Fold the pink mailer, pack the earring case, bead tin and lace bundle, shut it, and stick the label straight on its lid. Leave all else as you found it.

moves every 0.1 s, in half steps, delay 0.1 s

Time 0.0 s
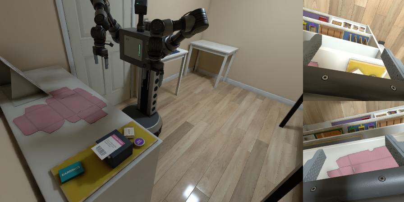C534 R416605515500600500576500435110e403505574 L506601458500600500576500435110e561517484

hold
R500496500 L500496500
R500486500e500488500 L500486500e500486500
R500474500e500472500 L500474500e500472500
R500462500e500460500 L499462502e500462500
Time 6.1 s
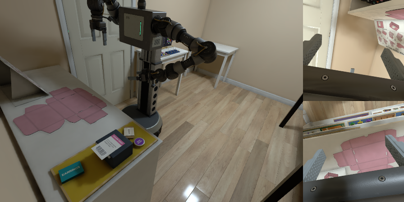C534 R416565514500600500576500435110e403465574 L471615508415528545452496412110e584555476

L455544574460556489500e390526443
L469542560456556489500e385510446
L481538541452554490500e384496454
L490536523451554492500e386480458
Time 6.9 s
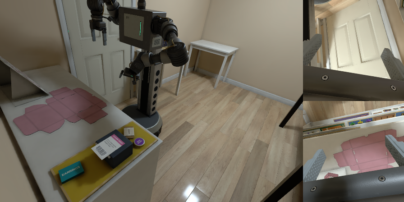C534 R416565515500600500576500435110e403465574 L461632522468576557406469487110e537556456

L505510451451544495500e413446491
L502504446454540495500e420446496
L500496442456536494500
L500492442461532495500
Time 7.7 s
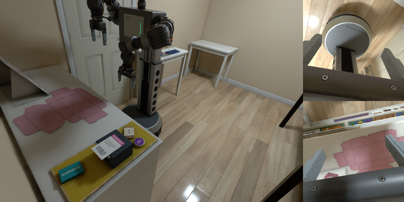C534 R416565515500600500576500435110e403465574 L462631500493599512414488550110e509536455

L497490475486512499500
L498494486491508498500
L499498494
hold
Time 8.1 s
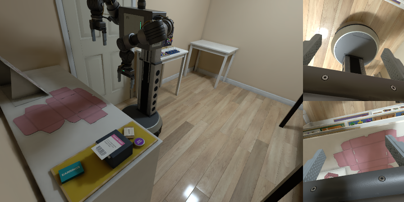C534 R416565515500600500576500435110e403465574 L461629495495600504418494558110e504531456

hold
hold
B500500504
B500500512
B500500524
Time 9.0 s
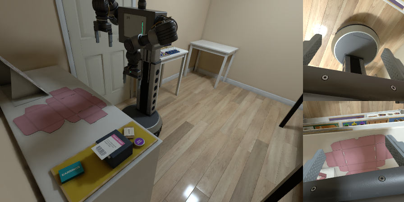C534 R430565505500600500584500446110e408465562 L477629493495600503411494545110e525531460

B500500570
B500500575
B500500578
L502498501 B500500580
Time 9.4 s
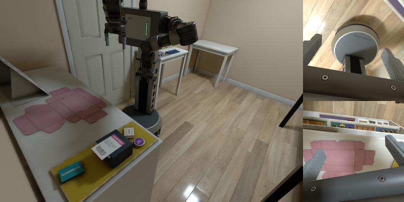C534 R452565495500600500594500466110e419465546 L501629493494600502403494525110e555531472

B500500581
B500500578
L499500502498498499500 B500500575
B500500571
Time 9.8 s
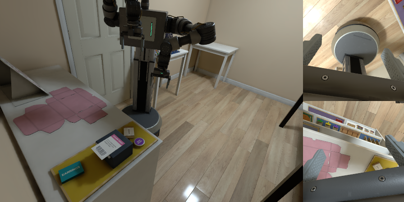C534 R476565490500600500599500486110e431465535 L524629498494600501400494504110e578531486

L500500500500500500500 B500500564
B500500558
B500500549
L497500500 B500500539
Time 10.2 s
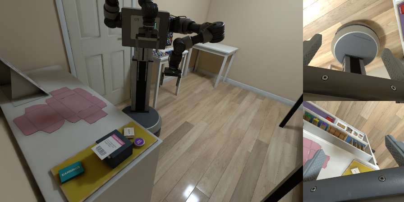C534 R497565490500600500600500505110e445465526 L543629507494600499401494485110e599531506

R497500500 B500500528
R496500499 B500500516
R494500498 L496498499 B501500506
R496500499 B507500500
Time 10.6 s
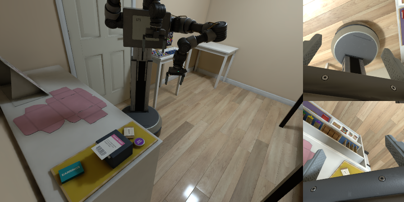C534 R505565491500600500599500512110e453465522 L550629512494600499403494478110e607531516

B518500499
L501502496 B530500499
B540500500
B549500500
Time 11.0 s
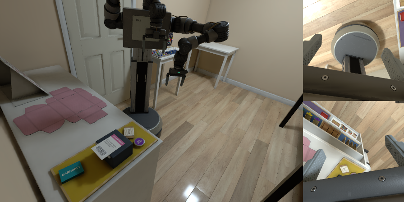C534 R506565483500600499599500512110e453465515 L551628503494600498403494478110e608531509

B557500500
B562500500
B565500500
B568500500
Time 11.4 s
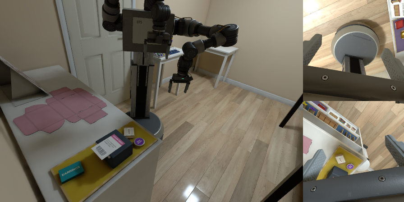C534 R509565454500600500599500512110e457465485 L554629475494600499403494478110e612531479

B568500500
B565500501
B561500501
B555500500
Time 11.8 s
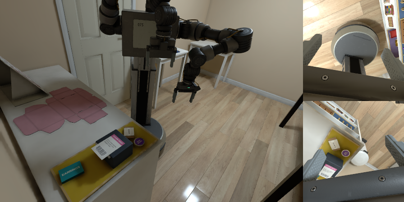C534 R513565426500600500599500512110e460465457 L558629446494600499403494478110e615531451

B547500500
B538500500
B527500500
B516500500
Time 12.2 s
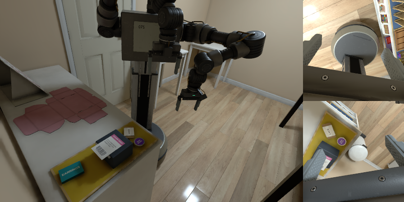C534 R515565409500600500599500512110e462465440 L560629429494600499403494478110e617531435

B506500499
B501500494
B499500485
B500500475
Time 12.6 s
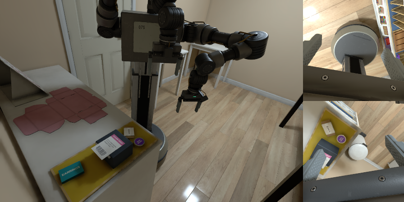C534 R514565408500600500599500511110e462465439 L559629428494600499402494479110e617531432

L497500498500502500500 B500500466
R495502496 L495500496 B500500457
B500500450
B500500443
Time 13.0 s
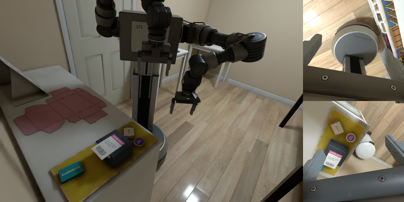C534 R501565406500600500600500500110e454465443 L548629421494600500401494491110e608531421

B500500436
B500500429
R496500499 L498500499 B500500425
B500500422
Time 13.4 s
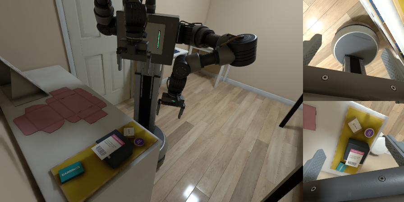C534 R479565408500600500598500481110e440465452 L528629413494600501401494510110e587531402

B500500419
B500500417
B500500418
B501500417
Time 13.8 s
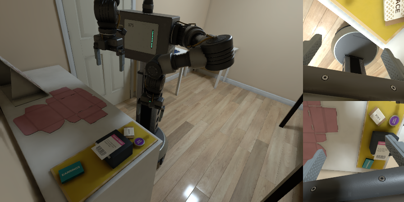C534 R452565416500600500591500458110e426465467 L501629409494600502406494534110e557531385

B501500419
B500500423
B500500427
B500500431
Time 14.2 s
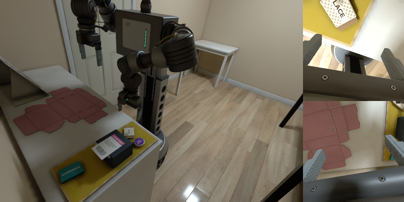C534 R428565429500600500578500438110e415465486 L474629411495600503417494555110e522531374

B500500438
R501500498 B500500445
B500500452
B500500460
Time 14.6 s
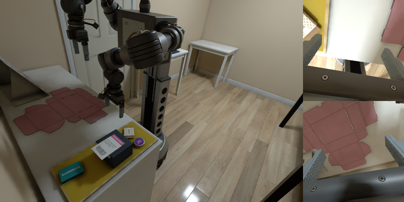C534 R413565443500600500566500425110e410465502 L455629417496600504428494569110e494531372

R503500500 L503500500 B500500469
B500500478
B500500487
R502498497
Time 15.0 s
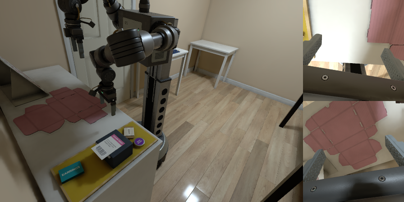C534 R407565450500600500559500419110e408465511 L447629421496600504434494575110e480531373

L501500498
hold
hold
hold
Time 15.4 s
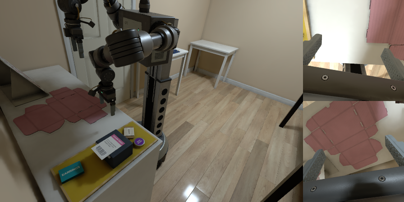C534 R407565450500600500559500419110e408465511 L446629421496600505434494575110e479531373

R487514520500522500460 L489508524500496500460
R477532540501546498460 L475518549500492500460
R466544557501562498460 L460526575500488500460
R463550565501570498500e423530531 L451532593498484499500
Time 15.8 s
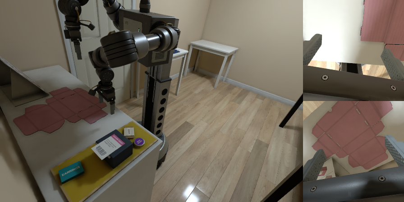C534 R404569455501600501540500408102e404466513 L443631427496600504431494572110e473533376

R464554566501574498466e417538535 L448536604498482499500
R468556564501574498500e424540533 L450534600500482500500
R472558559501572498500e423550531 L460528581502486501500
R474562556503572500500e426554531 L471522561502490501463
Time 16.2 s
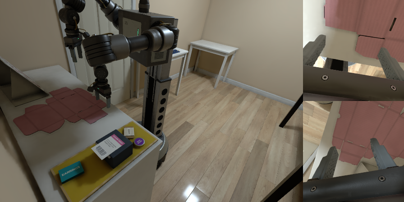C534 R396582470502600500481501402060e384476522 L432639450496600503422495562083e450542395

R473564555503574500500e434556530 L484512533
R471564554501574498500e432564536 L494504511
R471566551501574498500e435568535
R472570549501574498500e439576536
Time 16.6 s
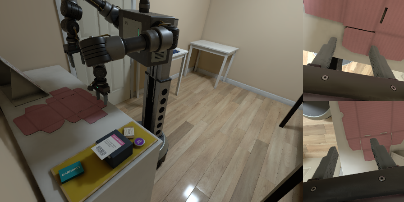C534 R391594480504600500438502421060e373486527 L429641454496600504421494561060e447544399

R469570544501574498500e443580537
R468572538501574498500
R467574533501572498500
R468576531503572500500e462586533
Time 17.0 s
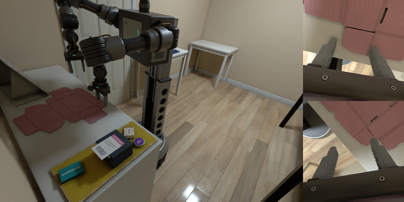C534 R383612490505600499404504471060e359505536 L429641454496600504421494561060e447544399

R466578527503574500500
R466578524501574498500
R464578523501574498500e475586542
R467576523501572498500e481590541
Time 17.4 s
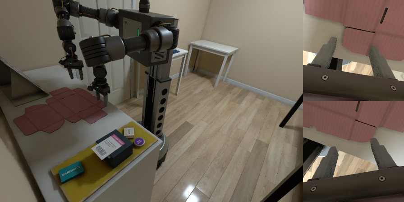C534 R376629496505600498404506526060e353524544 L429641454496600504421494561060e447544399

R470570520500564500500e490570530
R476558514500554500500
R488534509500532500500
hold
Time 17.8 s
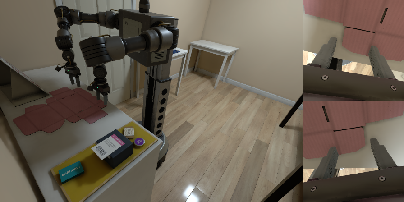C534 R371641499505600497420506559060e351535548 L429641454496600504421494561060e447544399

hold
R500498500
R498502499 L500502500
R500516500 L499516502
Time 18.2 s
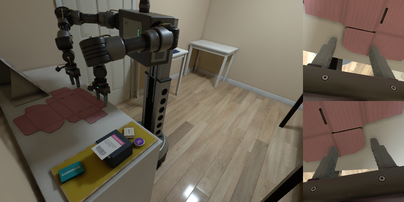C534 R371641499505600496421506560060e351536549 L430641454496600504421494561060e447544399

R503530500 L499530502
R503538500 L499538502
R501536498 L497536500
R501522498 L499522502
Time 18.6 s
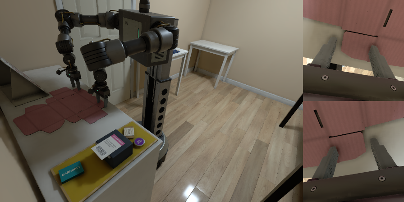C534 R371647499505600496420506560060e351540548 L429647454496600504421495561060e447549400

L500508500
hold
hold
R511502493 L492502507
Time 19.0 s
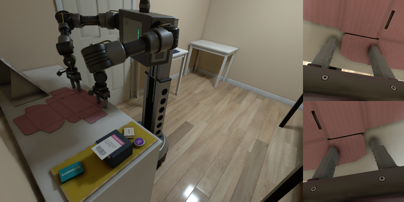C534 R371648499504600497420505560060e351542547 L429649454496600503421495561060e447551400

R517500488 L485500513
R514500488 L485498513
R509500495498502499500 L494498505
R520500490498506499500 L505498484500506503500
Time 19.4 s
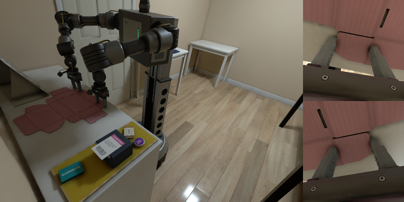C534 R373648497504600497421505560061e352542545 L427649456496600503421495561061e446551402

R537500481500512497500 L514498463500512503500e523486467
R554500473500518497500 L520500447502516501500
R560500468498520499500 L524500440502518501500
R559500470498518499500 L521498443502520501500
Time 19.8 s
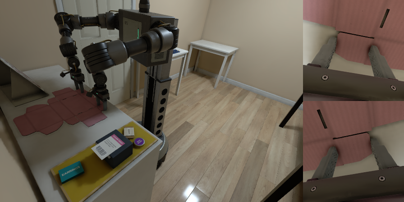C534 R382649493503600497428505569061e353544538 L431649446496600503428495569061e452548394

R548500474498514499500e511506463 L515498454502516501500
R531500483498510496500 L508498473500510500500
R513498493 L502498491
R500494503 L502494497
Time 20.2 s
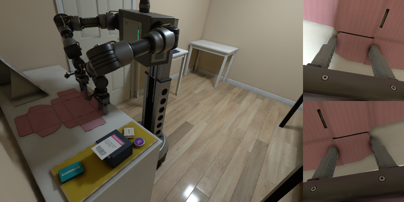C534 R388648490503600496433505574061e355545533 L434649439497600504433495574061e457547389

R493492509498500499500 L506490495
R494494508 L508492493
R498496503
hold
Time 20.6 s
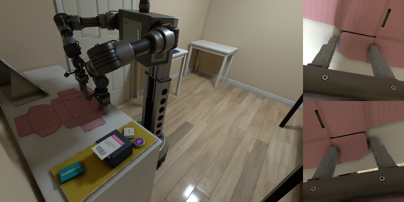C534 R387647491504600496433506574060e354544535 L435647438496600504433495574060e458546387

hold
R499500502 L500500500
R499500502 L501500498
R499506502 L501506498
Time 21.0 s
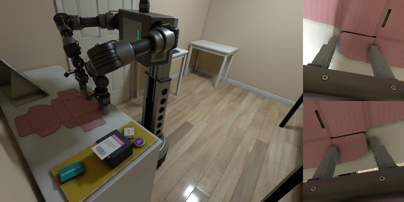C534 R387647491504600496433506574060e354544536 L435647438496600504433495574060e458546387

R499510502 L501510498
R500510500 L500508500
R502504497 L498504503
R508504493 L493502509
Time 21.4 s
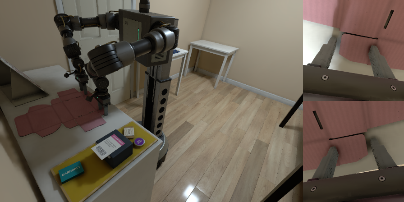C534 R387648491504600496433506574061e354545536 L435649438497600504433495574060e459547387

R513502487 L489500514
R511496489 L490494510
R505488494 L496486505
R505478494 L496478505
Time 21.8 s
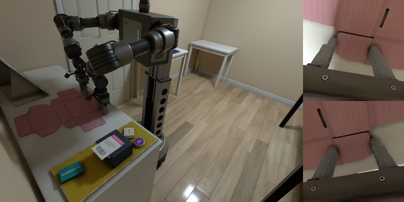C534 R388648490503600496433505574061e355545533 L433648439497600503433495574061e457547389

R508474493 L497474508
R510470490 L493472509
R511468486 L490470513
R515468481 L485468516
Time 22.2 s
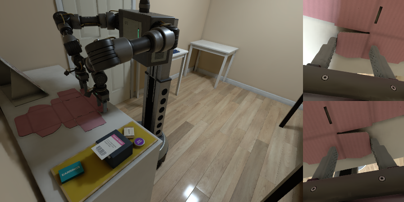C534 R389643489503600496433505574061e355542533 L433643440497600503433496574061e456544389

R516472482 L484470518
R508486493 L494484508
R494502505 L505502494e509494489
R482526517e494512521 L517528481502500501500
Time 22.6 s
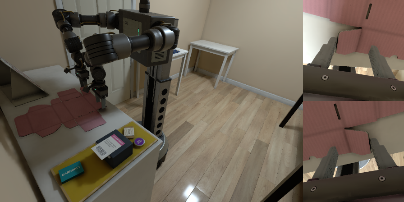C534 R390639488504600496433506574060e355539532 L432639441497600504433495574060e455539390

R480544523 L520544477
R488548516 L514548485
R498540503 L504540495
R506520492 L495520506
